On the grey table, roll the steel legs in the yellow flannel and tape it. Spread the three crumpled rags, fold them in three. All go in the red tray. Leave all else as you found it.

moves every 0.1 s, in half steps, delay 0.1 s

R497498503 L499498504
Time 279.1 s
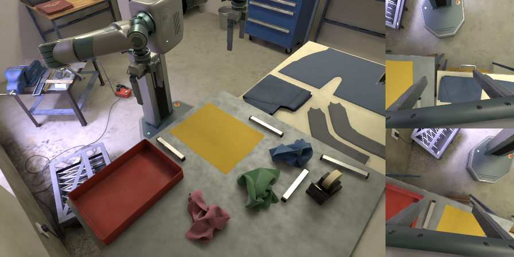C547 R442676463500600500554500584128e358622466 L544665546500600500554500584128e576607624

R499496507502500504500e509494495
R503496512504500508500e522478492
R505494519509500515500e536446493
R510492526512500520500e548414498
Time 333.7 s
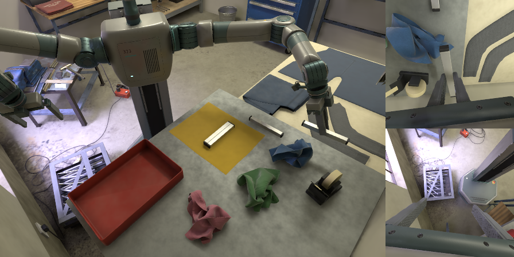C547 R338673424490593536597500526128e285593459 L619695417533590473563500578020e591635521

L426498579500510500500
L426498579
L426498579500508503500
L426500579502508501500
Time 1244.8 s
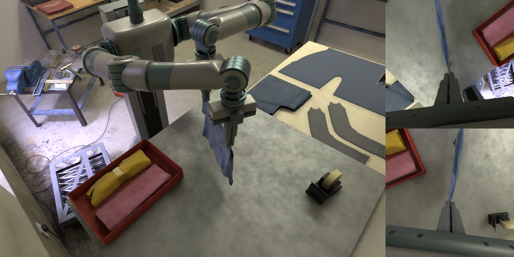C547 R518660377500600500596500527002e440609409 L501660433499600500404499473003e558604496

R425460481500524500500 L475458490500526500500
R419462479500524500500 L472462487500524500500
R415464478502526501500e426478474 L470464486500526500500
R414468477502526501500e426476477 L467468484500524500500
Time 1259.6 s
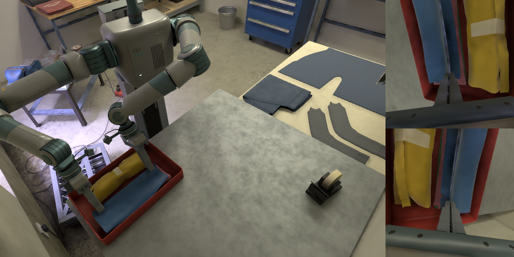C547 R402714348533589468564454438002e308642412 L444714390533589468436545562002e492627452

R495498506498500499503 L495498506497500497508e498526496
R498494506 L498496506498500499500
R498492506500500500506 L499494504500500500504
R499492504 L499494504
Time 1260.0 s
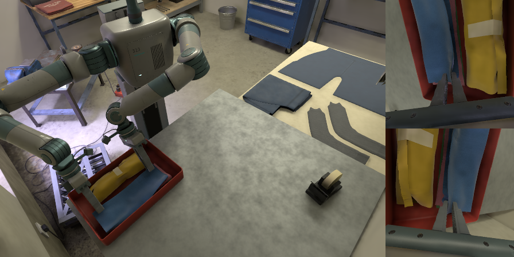C547 R401715348533588467563453438013e306642413 L443715391534588467437547561012e492630452

R499492504502500501500 L499494504502500501503
R498492506503500503500 L498494506502500504500
R498492506503500505500 L495492506503500505500
R495490509505500507500 L494490508505500507500
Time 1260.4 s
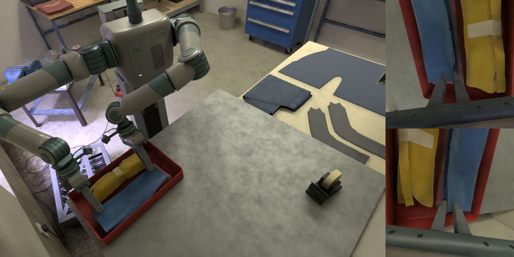C547 R401714349533589468564454438017e306642413 L443714391534589468436546562020e492630452

R494488508505500507503 L494488508505500507500
R492484509507500508500 L495486509505500507500
R494482511507500508500 L494482511507500508500
R495476509508500509500 L495474509508500509500
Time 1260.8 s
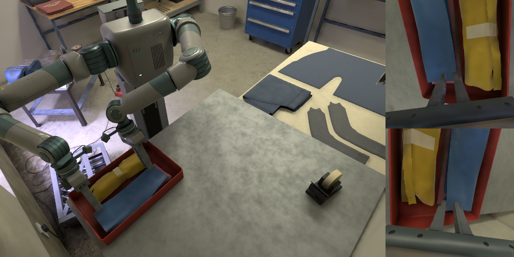C547 R400712350530591471565458437020e307641412 L441713392530591471435542563020e493630452

R497470507510500510500 L497470507511500512503
R501462506513500513500e529476477 L498464506513500513500
R502458504516500515505e539468470 L502460504514500514503
R509456502515500517500 L509456502516500515500
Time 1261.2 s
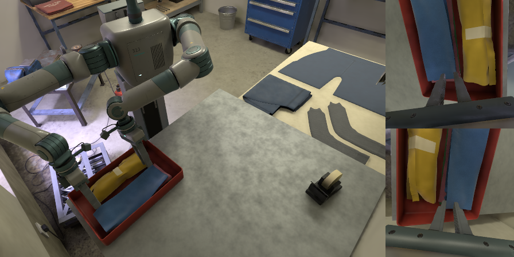C547 R399707351524594477568467434020e311638409 L441708393524594477432533566026e497628453

R512454497515500517510 L515456497515500517505
R521454493515500517500 L521454493515500517500
R524454489515500517505 L524456489513500516505
R531456484513500516500 L531456487514500514500
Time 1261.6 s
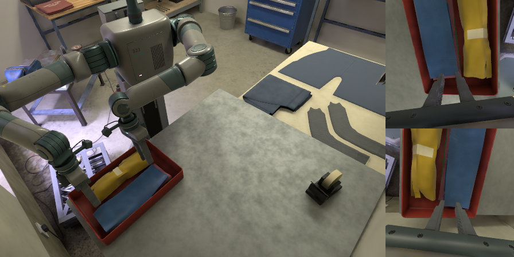C547 R401701350516598485570478432030e318634404 L442701393516598485430522568031e500628454

R534456483513500516503 L534458483513500513500
R531462484511500512500 L533464485511500512500
R526470490508500509500 L526470487508500509500
R515482494505500507500 L515482494505500507500
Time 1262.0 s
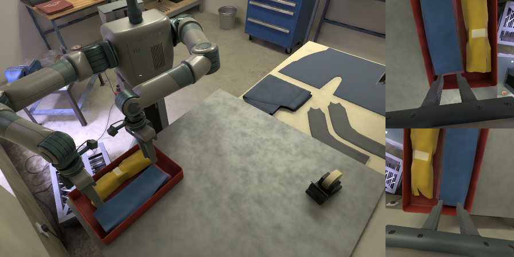C547 R406694347507599493571490431038e329628398 L448695389508599493429511569036e503627454

L506490499502500504503
hold
hold
hold
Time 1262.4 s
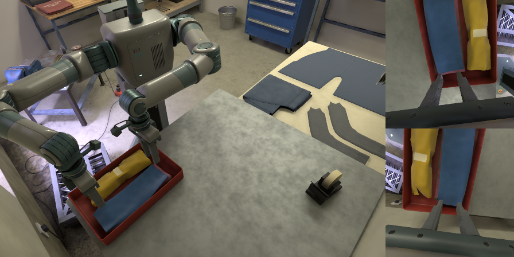C547 R408692346505600495572493431038e334626396 L449693388505600495428507569039e504627455

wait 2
R502488507498500499505 L504488508500500500504
R505478509498500499514 L507478513500500500514
R507462513 L513462518
R512452517500500500510 L518454525498500499509
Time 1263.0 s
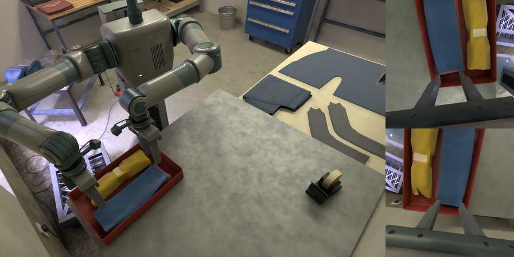C547 R408691346505600495572493431052e333626396 L450691389505600495428507569053e505626455

R512446520 L523448529
R514444521500500500510 L523446532500500500510
R514446521e509474502 L524444534
R514446521500500500510 L525446536502500501510
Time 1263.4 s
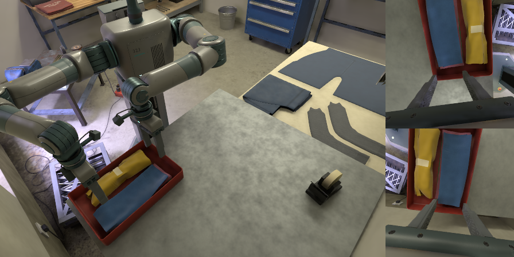C547 R410684348505600495572493431072e334623396 L453684393506600494428508569072e509621457

R512448523 L528448538
R513448526500500500510 L531448541501500498510
R514450527 L533450545
R516452528500502500510 L536452547501500498511
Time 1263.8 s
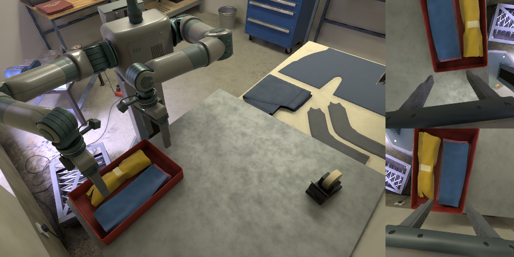C547 R412675352505600495572493431092e335619397 L458675398505600495428507569092e516616461

R516454528 L540454550
R517454529500502500510 L541456551502502501510
R516454528 L544456553
R516456531500500500511 L545458556500502500510
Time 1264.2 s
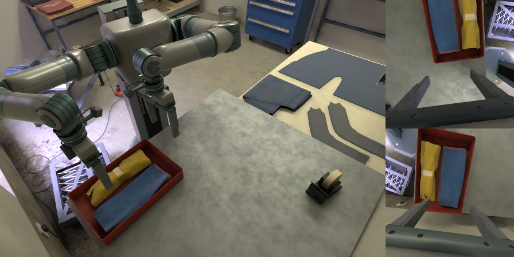C547 R415668356505600495571492430112e337616397 L464668405506600495429508570113e523611465

R516458531 L546458558
R516460531500500500505 L545460556500500500505
R514464527 L540464550
R511472522 L533472539
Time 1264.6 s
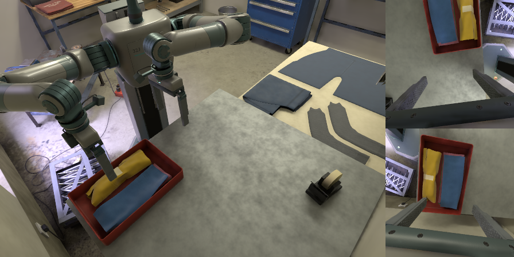C547 R418661360505600494571492430128e338613397 L472661414506600494429508570128e533607472

R506482515 L518482525
hold
L502498507
hold
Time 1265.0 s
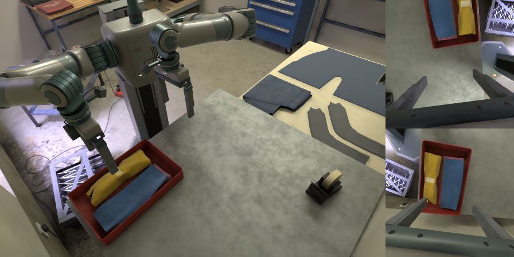C547 R419657363505600494571492430128e339611397 L476657419505600495429508570128e537605475

hold
hold
L500498503
hold
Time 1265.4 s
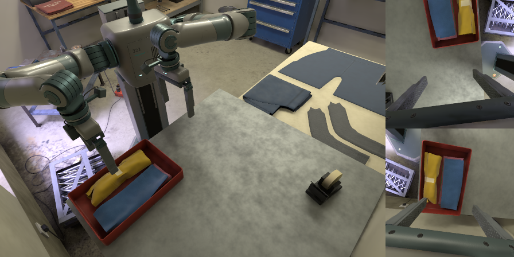C547 R419657363505600495571492430128e339611397 L476657419506600495429507570128e537605475

L500498503500502500500
L500498503
hold
hold
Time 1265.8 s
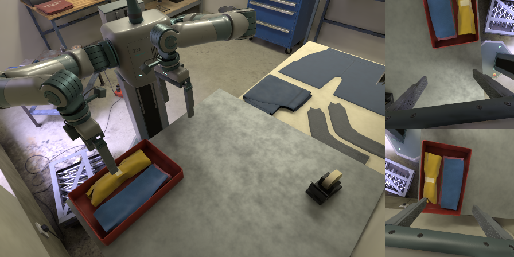C547 R419657363505600495571492430128e339611397 L476657419506600495430507571128e537606475

hold
hold
hold
hold
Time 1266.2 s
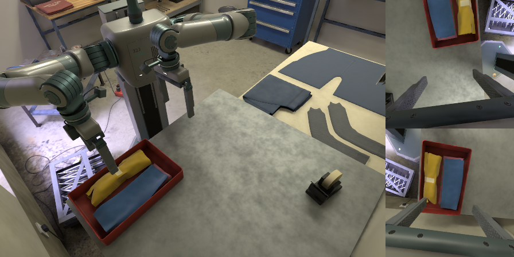C547 R419657363505600495571492430128e339611397 L476657419506600495430507571128e537606475

hold
hold
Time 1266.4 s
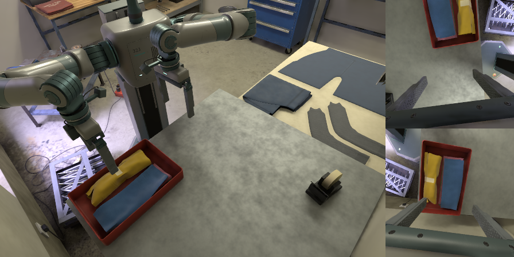C547 R419657363505600495571492430128e339611397 L476657419506600495430507571128e537606475

hold
hold
hold
hold
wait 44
done
